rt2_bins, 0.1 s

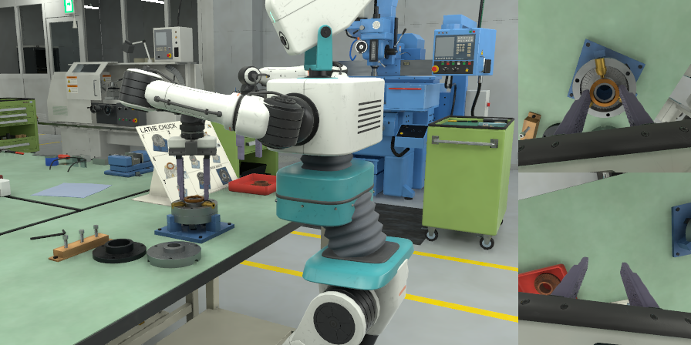R 424 -260 978, 0 0 -100, 35 94 0, 64. L 422 50 907, 0 1 -100, -86 -51 0, 57. Base. Camera -457 1191 1256, 49 -85 -20, -86 -50 0

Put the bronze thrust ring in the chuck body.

0 128 128 128 128 128 128 126 128 128 126 128 128 128 161 128 128 128
